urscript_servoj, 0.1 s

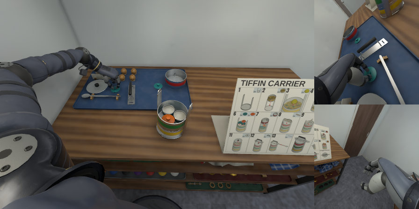R joints -42 48 113 129 86 -101 21, 208 -550 323, 35 -1 -94, 80 -52 30, 26, tips 15 26 124, 24 67 125, 6 67 125, -10 40 66, -21 39 59. L joints 77 75 -95 60 135 -64 -84, 506 541 28, 1 0 -100, -59 81 0, 2, tips 15 -35 124, 16 -59 125, 6 -44 70, -10 -40 62, -21 -39 55. Torso joints 625. Head 30 49. Camera 118 39 544, 57 33 -75, 50 -87 0
servoj([-0.7409, 0.8398, 1.9735, 2.2504, 1.4954, -1.7661, 0.3692]) # right
rq_move(186) # right
set_thumb([0.015, 0.026, 0.124]) # right
set_index([0.024, 0.067, 0.125]) # right
set_middle([0.006, 0.067, 0.125]) # right
set_ring([-0.010, 0.040, 0.066]) # right
set_little([-0.021, 0.039, 0.059]) # right
servoj([1.3416, 1.3022, -1.6501, 1.0497, 2.3479, -1.1177, -1.4622]) # left
rq_move(251) # left
set_thumb([0.015, -0.035, 0.124]) # left
set_index([0.016, -0.059, 0.125]) # left
set_middle([0.006, -0.044, 0.070]) # left
set_ring([-0.010, -0.040, 0.062]) # left
set_little([-0.021, -0.039, 0.055]) # left
set_torso([0.625])
set_head([0.5199, 0.8487])

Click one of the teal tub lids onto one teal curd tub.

set_thumb([0.015, 0.025, 0.124]) # right
set_index([0.024, 0.066, 0.125]) # right
set_middle([0.006, 0.067, 0.126]) # right
rq_move(255) # left
set_thumb([0.017, -0.051, 0.119]) # left
set_index([0.019, -0.043, 0.119]) # left
set_middle([0.006, -0.044, 0.067]) # left
set_ring([-0.010, -0.040, 0.059]) # left
set_little([-0.020, -0.039, 0.054]) # left
